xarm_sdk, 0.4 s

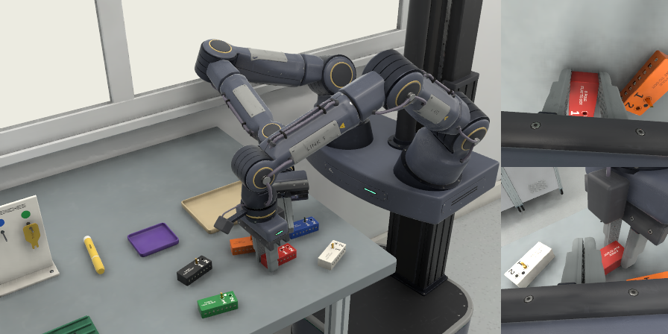R 545 147 69, 52 77 -38, 82 -57 -4, 1. L 603 150 15, -11 1 -99, -9 -100 0, 29. Camera 1216 872 784, -54 -67 -50, -77 64 -3
right.set_servo_cartesian([544.6, 146.8, 69.0, -173.8, -67.3, 49.4])
right.set_gripper_position(6)
left.set_servo_cartesian([603.3, 150.2, 15.1, -179.8, 6.1, -5.0])
left.set_gripper_position(224)

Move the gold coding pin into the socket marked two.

right.set_servo_cartesian([543.9, 149.4, 59.1, -178.3, -68.0, 53.5])
right.set_gripper_position(2)
left.set_servo_cartesian([603.0, 150.3, 14.1, -179.8, 6.1, -5.0])
left.set_gripper_position(0)
